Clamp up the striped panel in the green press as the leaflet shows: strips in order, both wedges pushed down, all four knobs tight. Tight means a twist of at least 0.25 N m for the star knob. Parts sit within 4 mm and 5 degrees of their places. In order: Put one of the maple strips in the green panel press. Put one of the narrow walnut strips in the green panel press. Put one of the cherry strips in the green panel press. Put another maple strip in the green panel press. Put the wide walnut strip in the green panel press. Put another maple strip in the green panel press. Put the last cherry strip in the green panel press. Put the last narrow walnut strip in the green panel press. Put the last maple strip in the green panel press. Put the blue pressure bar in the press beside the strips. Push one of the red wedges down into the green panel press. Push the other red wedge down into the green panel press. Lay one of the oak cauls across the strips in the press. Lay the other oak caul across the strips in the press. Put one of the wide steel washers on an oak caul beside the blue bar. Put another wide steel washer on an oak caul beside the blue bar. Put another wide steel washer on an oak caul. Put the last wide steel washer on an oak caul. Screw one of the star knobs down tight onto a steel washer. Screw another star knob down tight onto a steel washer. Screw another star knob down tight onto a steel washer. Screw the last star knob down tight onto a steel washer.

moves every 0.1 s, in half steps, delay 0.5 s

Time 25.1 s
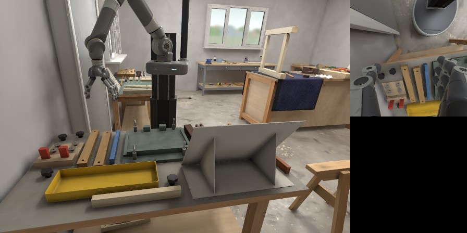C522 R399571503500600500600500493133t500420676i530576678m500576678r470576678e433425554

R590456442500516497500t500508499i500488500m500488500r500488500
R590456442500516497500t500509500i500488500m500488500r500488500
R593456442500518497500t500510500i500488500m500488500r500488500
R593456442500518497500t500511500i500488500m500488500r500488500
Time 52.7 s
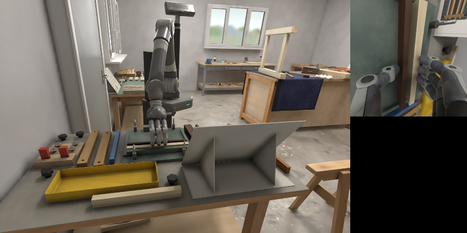C522 R484613441510586451517450415045t500465676i530533678m500533678r470533678e486481541

hold
R501498499r500499500
R501488499506500500500i500491500m500491500r500495500
R501476501513500502500i500490500m500490500
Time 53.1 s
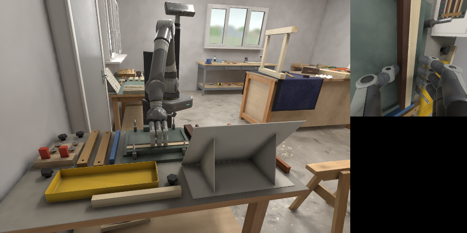C522 R484613440510586450517449416046t500464676i530533678m500533678r470533678e486481540

R503468503515500502500t500501499i500495500m500495500r500495500
R503460500522500504500i500496500m500497500r500495500
R504450499531498507500i500501500m500501500r500499500
R507446496534498508500t500507498i500497499m500497499r500498499
R516448497532494509500t500504500i500499500m500498500r500497500
R552462499526482509500t500506500i500501500m500501500r500500501
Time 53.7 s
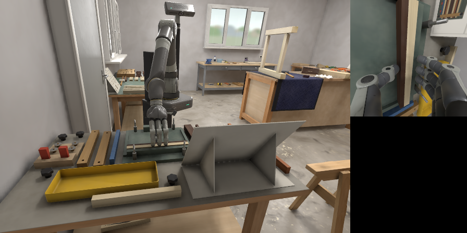C522 R485610440509589456518455413039t500463676i530526678m500526678r470529678e492480542

R589476501519470507500t500508498i500495499m500496499r500495499
R610492504512464505500t500502501i500500501m500500501r500499500
R617504505507462502500t500503501i500500501m500500501
R620508506503460500500t500502500i500499500m500499500r500499500
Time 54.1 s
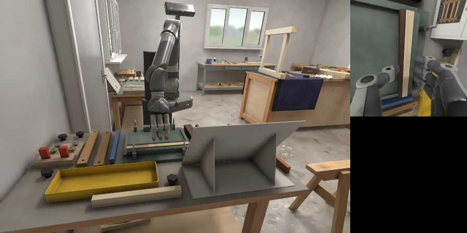C522 R487598440505598479523478405032t500468675i530524677m500524677r470525678e498481540

R619506504501460501500t500512496i500493498m500493498r500493498
R617506505501460501500t500502500i500499500m500498500r500499500
R617506505501460499500t500498502i500503501m500502501r500502501
R617506505501462499500m500504501r500504501
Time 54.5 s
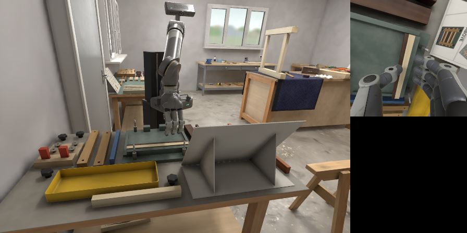C522 R506595441505599489544488411027t500472675i530523678m500523678r470523678e504483537

R617506505501462501500
R617508505501460501500t500499500i500501500
R619508504500460500500
R617506505500462500500
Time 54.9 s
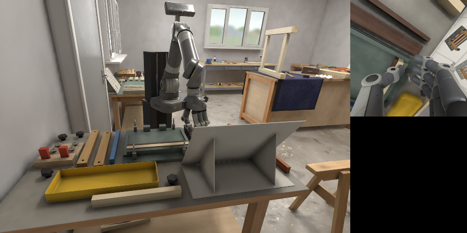C522 R533596442506600493569491429019t500478674i530520677m500520677r470520677e511486534

R619506507500462500500
R617506505500460500500
R616508504500460500500
R619508504500460500500
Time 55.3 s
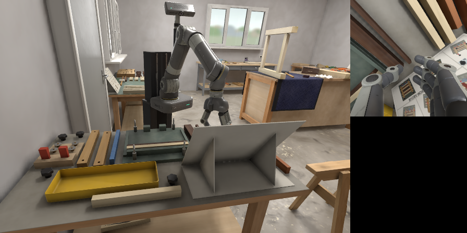C522 R562598444507600496590492456026t500474676i530523678m500523678r470523678e520491529

R617508505500462500500
R612506505500464500500
R597508504500468500500
R566516502500478500500
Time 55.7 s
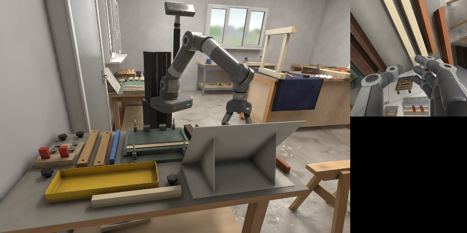C522 R586599445507600499598493482026t500474676i530523678m500523678r470523678e531500523

R534522502499488499500
R514516501499494499500
R507508499499498499500
hold
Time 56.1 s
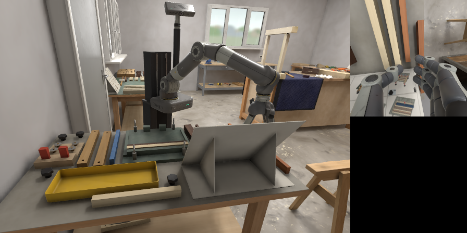C522 R614601447505600502599495514026t500474676i530523678m500523678r470523678e544515517

R500502500
hold
hold
R499520499
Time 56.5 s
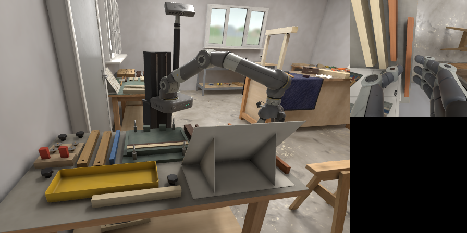C522 R619605447505600502598495520026t500474676i530523678m500523678r470523678e547520516

R499540496
R500548497
R500542500
R499532501
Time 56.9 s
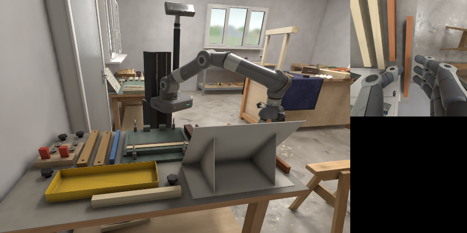C522 R619606447505600501598494520026t500474676i530523678m500523678r470523678e547520516

R500524500
R500514500
hold
hold
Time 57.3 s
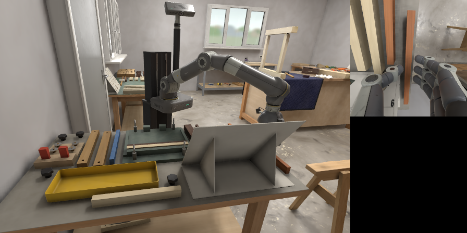C522 R619615447505600502598495520026t500474676i530523678m500523678r470523678e548523514

hold
Rt500504500i500495500m500496500r500496500
Rt500505500m500495500r500495500
Ri500495500m500495500
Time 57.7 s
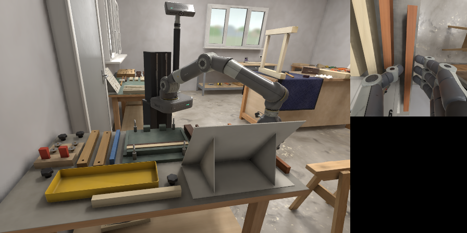C522 R619618447505600501598494520026t500474676i530523678m500523678r470523678e548523514

Rt500505500i500495500m500495500r500495500
Rt500505500i500495500m500496500r500495500
Rt500504498i500497499m500498499r500498499
Rt500513494i500493497m500493497r500494497
Rt500522490i500489495m500489495r500490496
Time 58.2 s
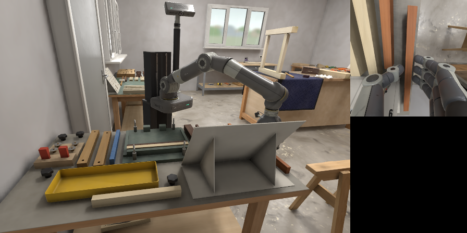C522 R619618447505600501598494520019t500478676i530519678m500520678r470520678e548523514

Rr500490496
Rt500522490i500489495m500488495r500489496
hold
hold
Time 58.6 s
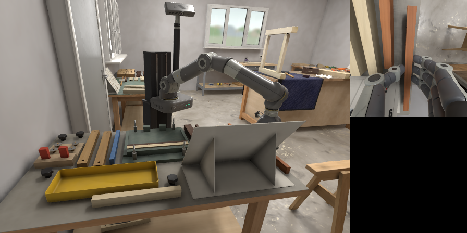C522 R619618447505600501598495520013t500480675i530517678m500517678r470517678e548523514

R501470499t500523489i500487495r500488495
R503438500m500487495
R507410502
R514396504
R517388504
R517390504
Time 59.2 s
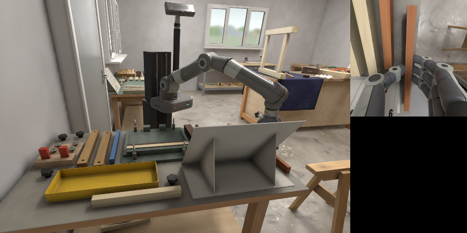C522 R619616447505600501598495520012t500481675i530516678m500517678r470517678e548523514

R512402505
R507414505
R497422505
R474432513
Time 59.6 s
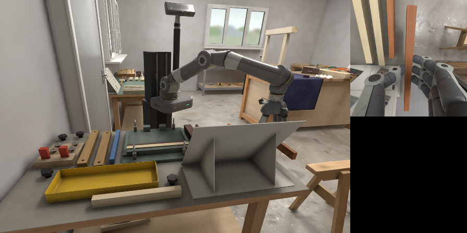C522 R622590447506600501598494520012t500481675i530516678m500517678r470517677e549520517

R449444518
R435458520500502500500
R428482518
R427496520501502501500
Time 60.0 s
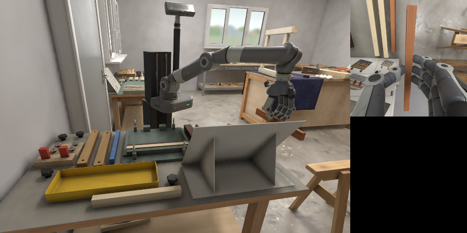C522 R623573448506600501598494520012t500481675i530516678m500517678r470517677e551523517

R415504519501508501500
R400512517500518500500
R389520510500528500500
R389526505501534501500
